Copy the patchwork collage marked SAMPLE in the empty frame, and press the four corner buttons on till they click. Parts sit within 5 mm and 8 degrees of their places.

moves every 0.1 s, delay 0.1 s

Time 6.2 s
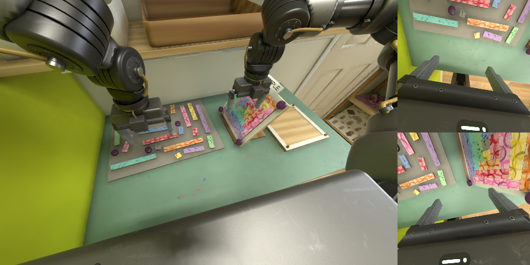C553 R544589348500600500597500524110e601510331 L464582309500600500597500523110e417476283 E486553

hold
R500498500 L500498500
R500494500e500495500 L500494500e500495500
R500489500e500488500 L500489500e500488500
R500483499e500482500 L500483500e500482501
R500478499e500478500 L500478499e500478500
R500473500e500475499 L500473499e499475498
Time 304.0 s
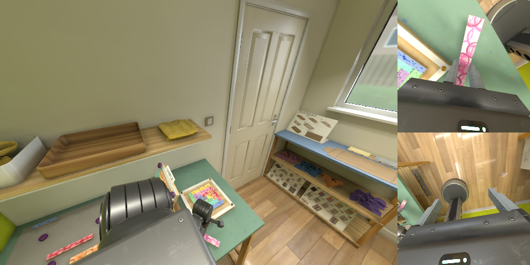C528 R623598216500600500549500413110e624520157 L505695339500600500456500410025e468650274 E561528

B547500500
B539500500
B530500499
B520500500
B509500500
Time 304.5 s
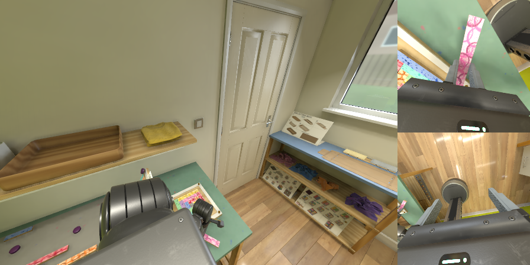C528 R623598216500600500549500413110e621520155 L504695338500600500456500410025e464650272 E561528

hold
hold
hold
hold
hold
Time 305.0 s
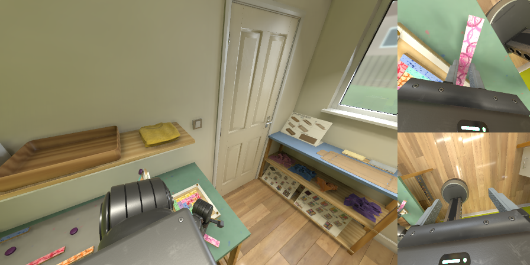C528 R623598216500600500549500413110e622521156 L505695339500600500456500410025e466650273 E561528

hold
hold
hold
hold
hold
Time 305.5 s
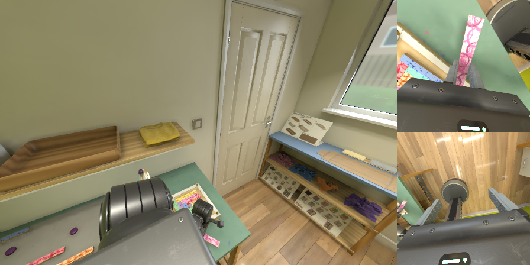C528 R623598216500600500549500413110e622520156 L505695339500600500456500410025e465650272 E561528

L501500508500501500500
L503500518500503500500
L505500533500509500500
L506500545500514500500
L507499554500518500500
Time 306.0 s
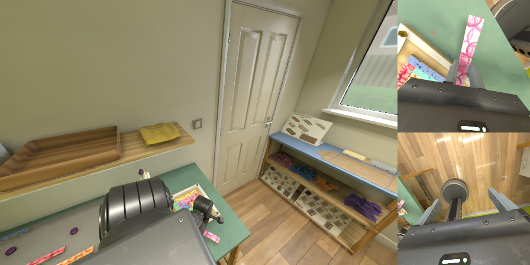C528 R623598216500600500549500413110e622520156 L506695343500600500453500412025e469651278 E561528

L507499558500519500500
L508499558501520500500
L507499558501519500500
L507499556501519500500
L507499555501518500500
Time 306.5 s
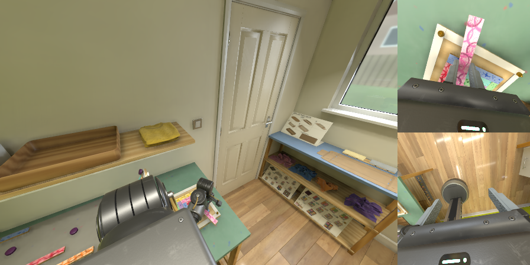C528 R623598216500600500549500413110e622520155 L509695373500600499426500433025e481650301 E561528

L507501548501515500500
L505502539501510500500
L503505526501505500500
L502506515
L501504506
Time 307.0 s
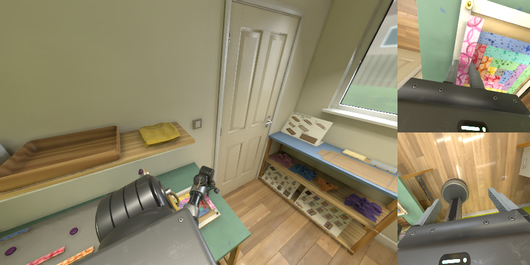C528 R623598216500600500549500413110e622520155 L512696395500600500413500451025e486643322 E561528

L500501502
hold
hold
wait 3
L497500500
L494500500
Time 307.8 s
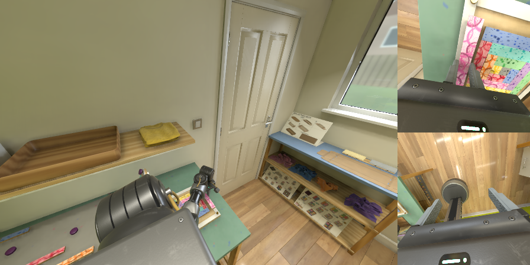C528 R623598216500600500549500413110e622520155 L513697396500600501413500451025e486643323 E561528

L492500500499499500500
L493500500
L495502500
L498504500
L499507500
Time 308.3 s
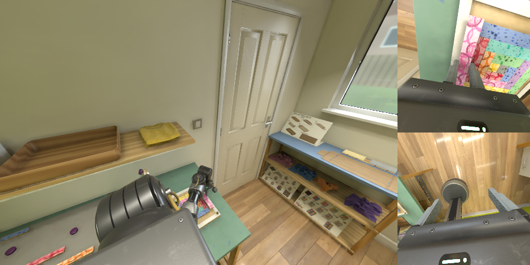C528 R623598216500600500549500413110e622520155 L510698397500600500413500450025e485643323 E561528

L500508500
L500507500
L500505500
L499503500
L498502499
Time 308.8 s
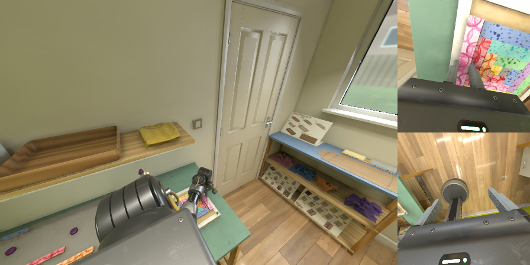C528 R623598216500600500549500413110e622520155 L510701397500600500413500450025e485643324 E561528

hold
hold
L500500500
L500500500500500500510
L500500500500500500506
hold
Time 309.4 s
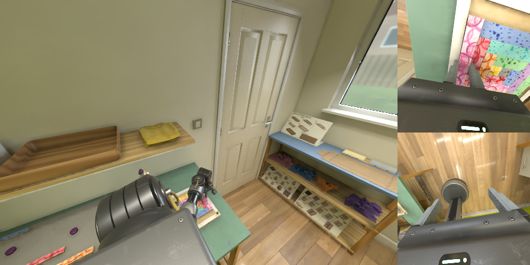C528 R623598216500600500549500413110e622520155 L509702396500600500413500450030e484643323 E561528

hold
hold
hold
hold
hold
hold
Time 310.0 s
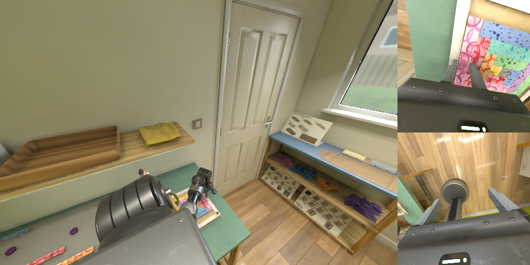C528 R623598216500600500549500413110e622520156 L509702396500600500413500450031e484643323 E561528

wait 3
L500493498
L499486493
L499482480
L499484466500501500504
L499490452
L498496445500501500500
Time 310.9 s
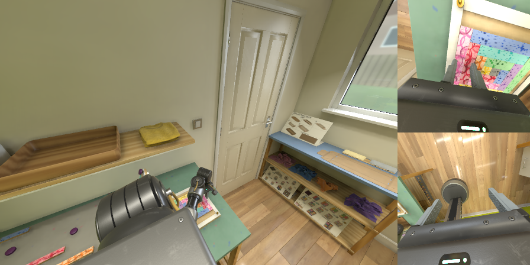C528 R623598216500600500549500413110e622520155 L509696389500600500413500451031e485646316 E561528

L498500440500502500500
L498501440
L498501440499502500500e485505447
L498501441e482502449
L498501442499502500500e481499450
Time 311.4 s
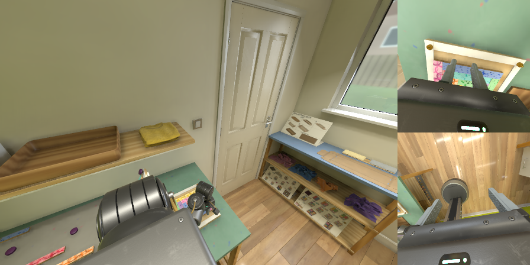C528 R623598216500600500549500413110e622520156 L508695361500600501412501453035e480651290 E561528

L498501444e482497453
L498500452e480496461
L499500460500501500500e476495472
L499500471e477495483
L499501481e483497490
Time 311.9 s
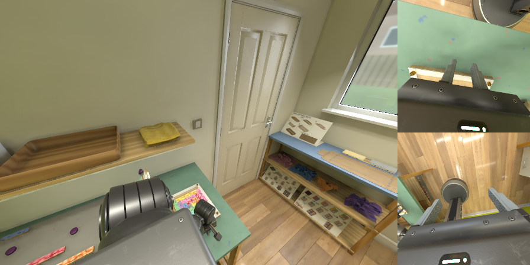C528 R623598216500600500549500413110e622520156 L507694338500600500411500454035e469649269 E561528

L500501491e493499495
Le499500498
L501500499
hold
hold
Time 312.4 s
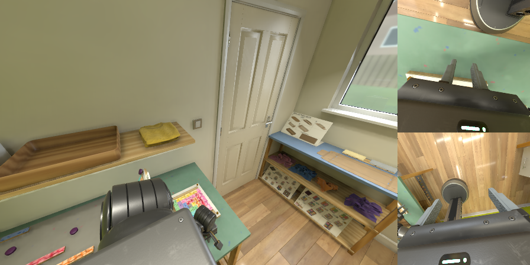C528 R623598216500600500549500413110e622520156 L507695330500600500411500455035e464649266 E561528

Le497500503
Le492500506
Le487500509
hold
hold
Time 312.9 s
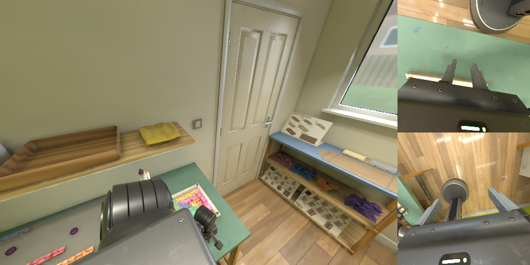C528 R623598216500600500549500413110e622520156 L507695330500600500411500455035e462649268 E561528

hold
hold
B496500506
B487500518
B476499534
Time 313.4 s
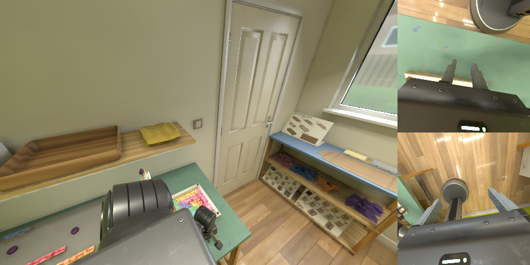C528 R622598216500600500549500413110e621520155 L506695330500600500411500455035e461649269 E561528

R495498500 L496499500 B467499549
R494497500 B458498561
R496498501 B452497570
L498500499 B447496576
B446496577
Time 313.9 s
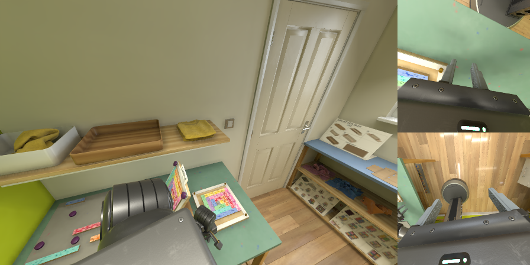C528 R623598216500600500549500413110e622520155 L507695330500600500411500455035e461649268 E561528

B448496573
B451497570
B457497560
B464498549
B473499537
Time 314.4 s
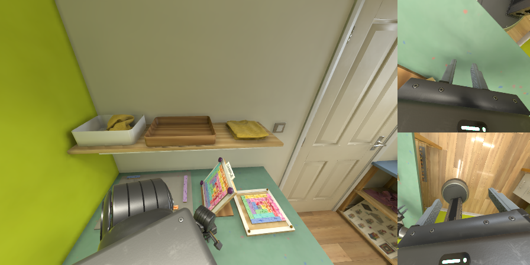C528 R623598216500600500549500413110e623520154 L507695330501600500411501455035e464649269 E561528

R503501499 L503500500 B485499520
hold
R504502499 L504500501
hold
hold
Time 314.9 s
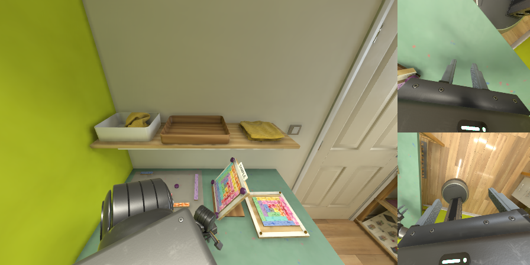C528 R623598216500600500549500413110e622520156 L507695330501600500411501455035e461649268 E561528

hold
hold
R499499500
hold
hold
